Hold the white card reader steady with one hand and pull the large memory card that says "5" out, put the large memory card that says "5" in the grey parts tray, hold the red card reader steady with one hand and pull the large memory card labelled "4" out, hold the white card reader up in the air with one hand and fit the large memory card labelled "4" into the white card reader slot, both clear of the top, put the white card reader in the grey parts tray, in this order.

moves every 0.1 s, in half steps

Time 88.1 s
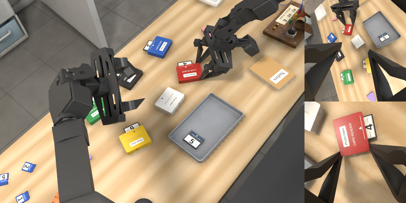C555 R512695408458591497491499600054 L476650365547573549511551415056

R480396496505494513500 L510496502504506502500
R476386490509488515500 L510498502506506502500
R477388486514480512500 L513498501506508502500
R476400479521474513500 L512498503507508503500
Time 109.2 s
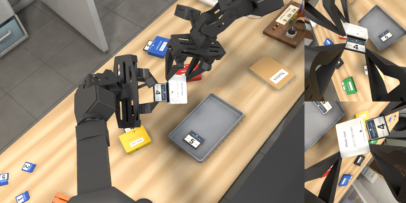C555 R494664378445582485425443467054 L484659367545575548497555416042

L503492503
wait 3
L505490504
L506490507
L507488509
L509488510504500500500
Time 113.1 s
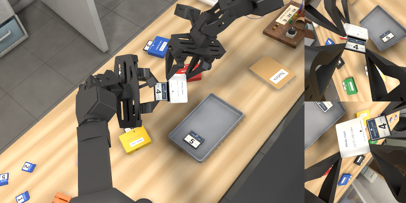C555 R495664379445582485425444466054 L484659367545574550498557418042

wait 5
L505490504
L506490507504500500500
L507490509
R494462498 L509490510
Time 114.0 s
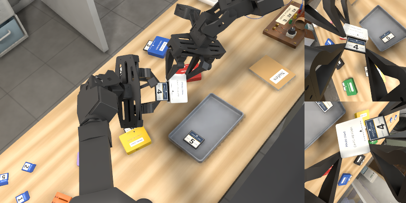C555 R495664379445582485425444466054 L485659368545574550498557418042

R493456495498500510500 L513494510
R492450493 L518496509503502499500
R490444492497502512500 L519498508
R490440492497502514500 L523500507
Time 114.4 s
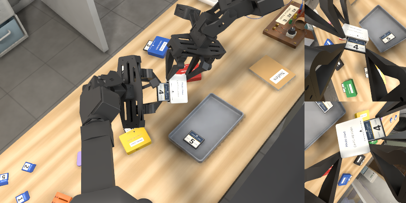C555 R495664379445582485425444466054 L486660368545574549498556417042

R488434493496502516500 L523500507501502498500
R486430492 L526502506
R487428490 L526502506501504498500
L526502506
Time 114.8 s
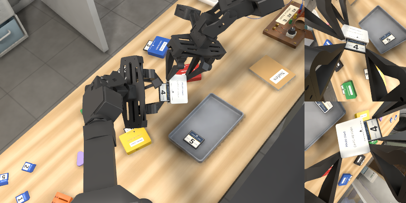C555 R495664378445582485425444466054 L487661368545574549498556417042

hold
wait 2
R486432492 L525498502
R487432488 L532500500502504501500
R486420486492502519500 L542510498500504500500
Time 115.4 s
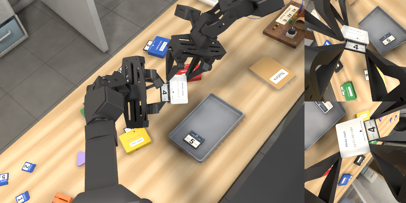C555 R495664378445582486425444466054 L488662369546574549497556417042

R486410481492502520500 L549520496497506501500
R487406479489504521500 L550524494496506500500
R485406479489504521500 L548526494
L546526493494508498500
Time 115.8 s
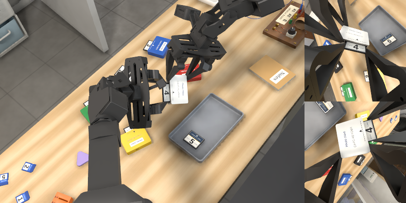C555 R495664378445582486425444465054 L489663369545574550498556417042

L543526494
hold
hold
R489434489494502515500 L527498498500506500500
R493458495496502509500 L510472502506502500500
R494470498499500508500 L498456504510500502500
R496476500500500506500 L488444504512498503500
R496478500500498504500 L486442503
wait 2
R496472498500500506500 L491454505510500502500
R494466498499500508500 L498466506508500501516
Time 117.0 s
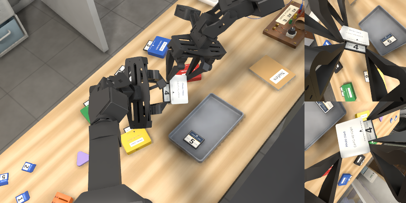C555 R495664378445582486425444465054 L489663369545574550498556418043

R494464498 L500468506
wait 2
L500466504
L495456502
L487444495510502502500
R497462497497502507500 L475434488
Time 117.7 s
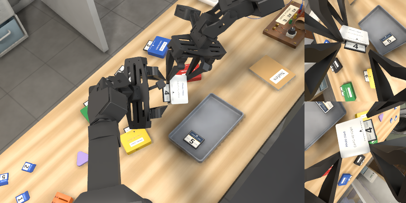C555 R495664378445582486425444465054 L488663369545575549498556417058

R502460496495502507500 L462422476510500502505
R507458494491508505500 L452414459
R513458495487512501500 L447412439510500502503
R522462494480518496500 L444416415
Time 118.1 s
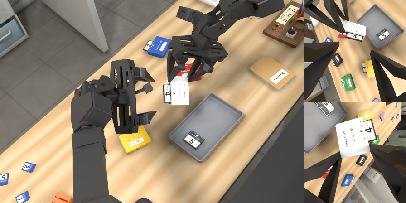C555 R496666378447583485422445471054 L481657362545575549497556417066

R530464491474524494500 L444420395
R534470490469528492500 L446428389
R537474489468532489500 L451434393
R538476487466532488500 L463444411
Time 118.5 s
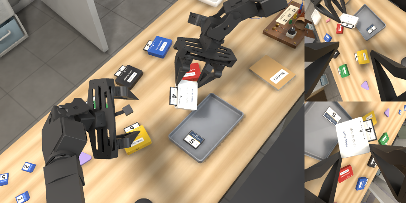C555 R502669376453586480414451491054 L473652346545574550497557418066

R539478488465532486500 L472450430
R539478488465532486500 L484458455508498501500
R539480490465534486500
R537480489467534486500
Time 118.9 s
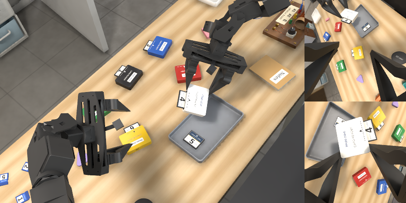C555 R508673374460587472408463515054 L470650339544574550498557418066

R535480488466534488500 L500466496
R535480488466534488500
R534480490464534488500
R532482491464534488500
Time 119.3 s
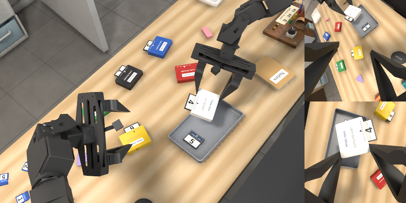C555 R515677373465586464410479537054 L470650339544574550498557418066

R530488491466534488500
R530508491469532485500
R528530490474528485500
R522542494479522487500
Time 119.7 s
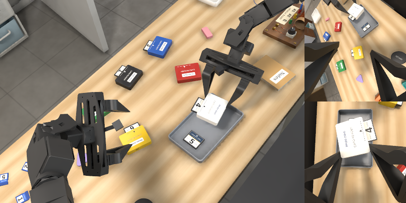C555 R520682371467584456415495553054 L470650339544574550498557418066

R517552496485516489500
R512558498
R504554500
R499546502498506499500
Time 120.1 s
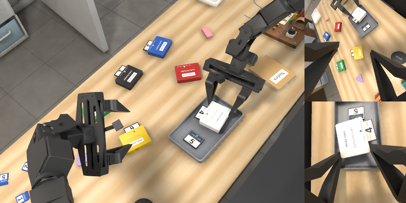C555 R522691370469583454418501557054 L470650339544574550498557418066

R498534504
R498522504
R497514501
R497506501
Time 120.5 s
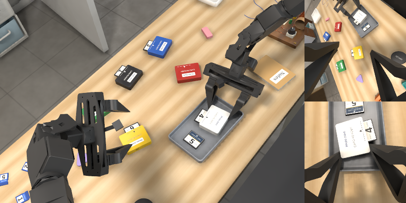C555 R522695370468583454419501558054 L470650339544574550498557418066

R497502501499500502510
hold
hold
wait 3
R491468501500502506500
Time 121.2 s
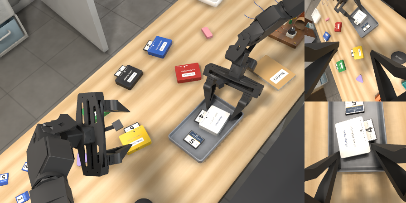C555 R522695370468583454418501558064 L470650339544574550498557418066

R485440500500500511500
R484420502
R490400504501500513500
R504390512499500513500
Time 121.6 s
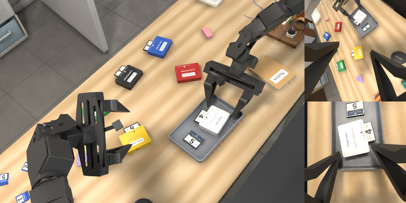C555 R523693371469583454419501558064 L470650339544574550498557418066

R522386524500500511500
R551386540
R568384551
R576388557
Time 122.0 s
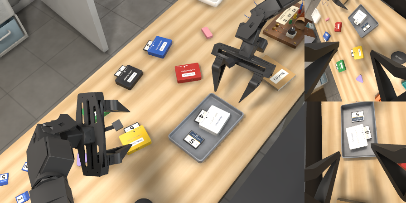C555 R529679375467583454418500558064 L470650339544574550498557418066

R576396557
R563412547
R547430534
R528448520
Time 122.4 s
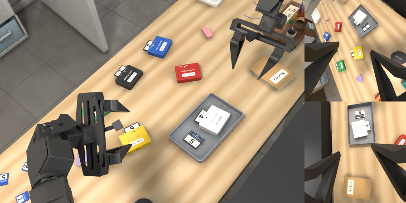C555 R539668383467582454419500558064 L470650339544574550498557418066

hold
hold
hold
R501476503
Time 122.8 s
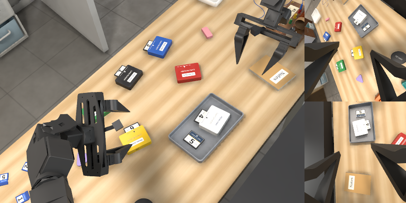C555 R541666384467582454419500558064 L470650339544574550498557418066

hold
hold
hold
hold
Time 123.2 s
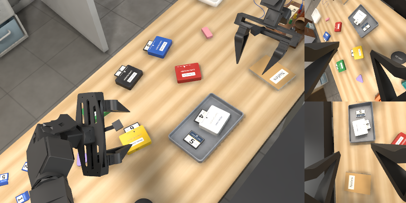C555 R541666384467582454419500558064 L470650339544574550498557418066

hold
hold
hold
hold
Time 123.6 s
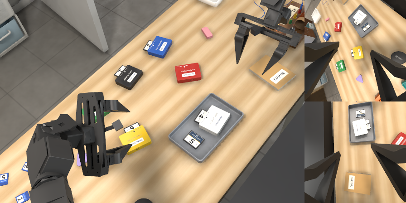C555 R541666384467582454419500558064 L470650339544574550498557418066

done
